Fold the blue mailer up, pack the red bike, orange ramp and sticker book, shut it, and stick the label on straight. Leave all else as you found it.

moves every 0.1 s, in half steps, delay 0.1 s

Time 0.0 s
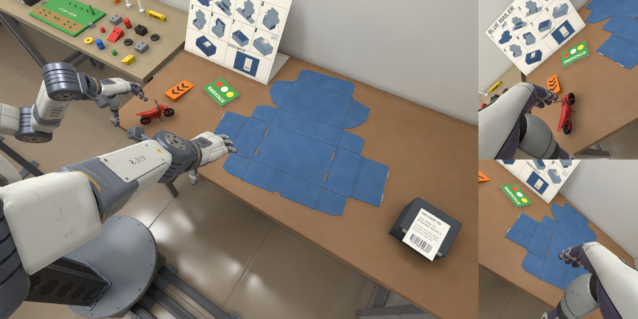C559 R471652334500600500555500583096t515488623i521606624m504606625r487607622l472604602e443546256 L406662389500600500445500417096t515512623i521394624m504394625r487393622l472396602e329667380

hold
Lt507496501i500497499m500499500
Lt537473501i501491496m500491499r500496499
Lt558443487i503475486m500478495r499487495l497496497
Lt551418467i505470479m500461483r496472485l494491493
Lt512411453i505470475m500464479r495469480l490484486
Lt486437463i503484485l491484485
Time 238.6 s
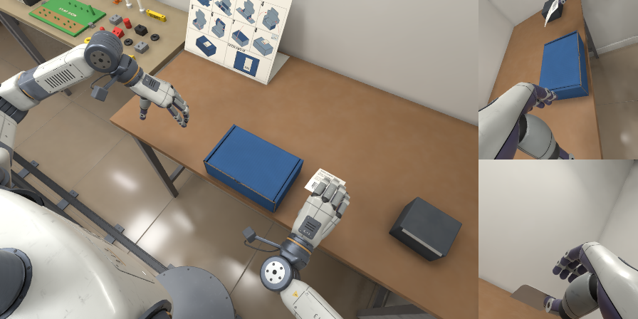C559 R540655316550545574529411535036t515521624i521572625m504572625r488572621l473574609e556627209 L437652371489599498401489513096t515512623i521394624m504394626r488393622l472397603e342625362

R463502527500498500500 L524506503500504500500
R448504538 L532510505500506500500
R446504541500498500500e495542560 L533510508500506500500
R442506540500498500500e492542564 L535512508500508500500
R440504540500496500500e487542565 L537512506500510500500
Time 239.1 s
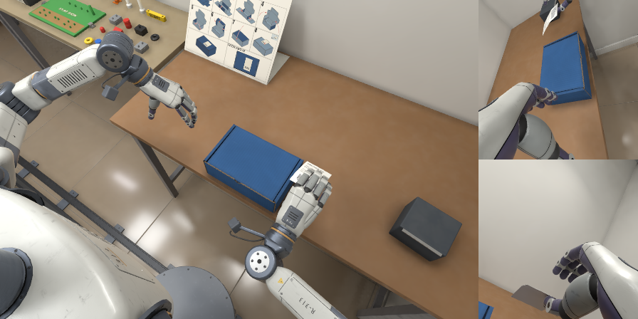C559 R530656323549545574529411535036t515521624i521572625m504572625r488572621l473574609e555634218 L443654372489599498402489517096t515512623i521394624m504394626r488393622l472397603e348628364

R442504540e484542562 L540514505500510500500
R442504540500498502500e480544563 L542514505500508500500
R442504540500498502500e478540563 L543512508500508500500
R442504538e474538562 L543512508500510500500
R445506537500498500500e473534557 L541512507500510500500
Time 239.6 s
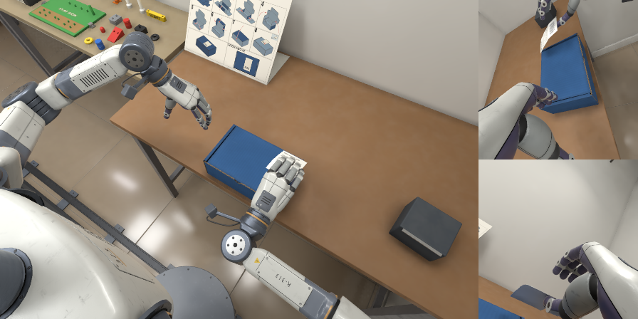C559 R516657332548546575529411536036t515521624i521572625m504572625r488572621l473574609e551644233 L453657373488599499404489525096t515512623i521394624m504394626r488393622l472397603e358631367

R447508535500498500500t499500499e471534555 L542514505500510498500
R449512534e470532549 L541514507502508498500
R454514531t499500500e469530544 L541514507502508500500
R456516529e470526540 L537512506500508500500
R459518528e471524538 L534510504500508500500
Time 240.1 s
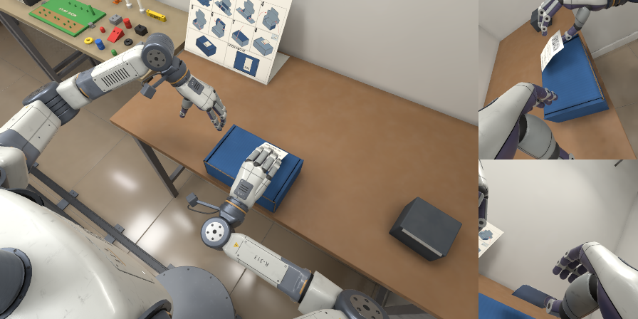C559 R504659340547546576529411536036t514521624i521572625m504572625r488572621l473574609e543652246 L463661375488599500406489532096t515512623i521394624m504394626r488393622l472397603e369633369

R461516526 L532508505500508498500
R464516523 L528508504500506500500
R476512515t501500500 L518506504500504500500
hold
hold
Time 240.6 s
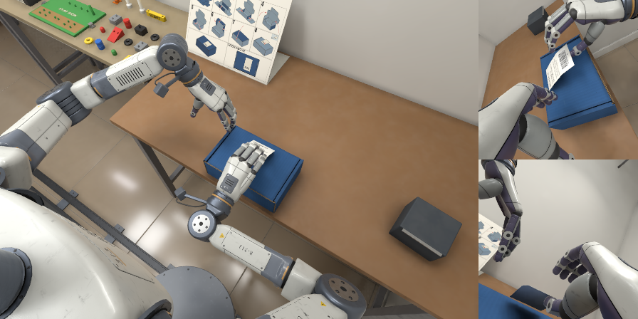C559 R496663346547546576529411536036t515521624i521572625m504572625r488572621l473574609e536658254 L469662376488599500408489537096t515512623i521394624m504394626r488393622l472397603e377634370

hold
hold
hold
hold
R500508500 L515506489
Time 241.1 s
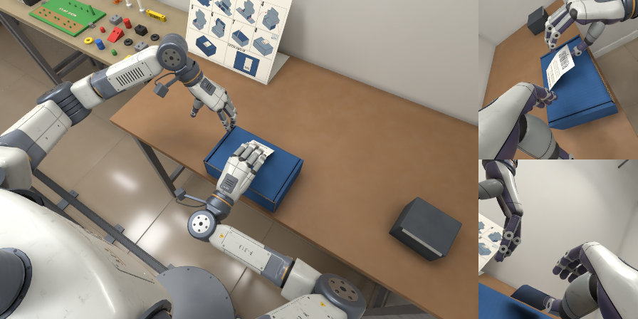C559 R496663346547546576529411536036t515521624i521572625m504572625r488572621l473574609e536658254 L469662376489599501408489537096t515512623i521394624m504394626r488393622l472397603e377634370

R500516500 L532510478
R498522498 L545514471500502500500
R498522498502498500500 L548514470
R497524495 L548518468500502500500
R495524493500500500500e497504497 L544520469500502500500
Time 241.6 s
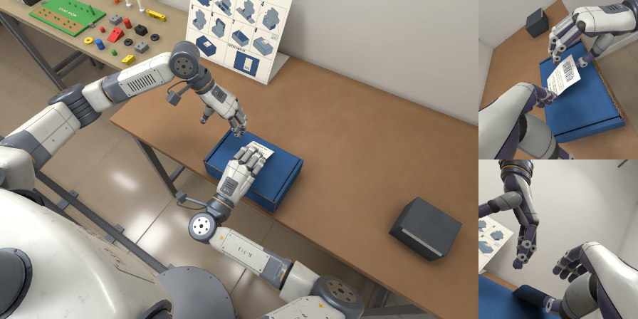C559 R496667345546545576528411535036t515521624i521572625m504572625r488572621l473574609e535659253 L477665371488599501408489538096t515512623i521394624m504394626r488393622l472397603e383636369

R495524493e496504499 L540522470
R497524495t499500500 L537526472500504498500
R497524495 L533528473
R497520495 L528528478
R498512498 L520526484
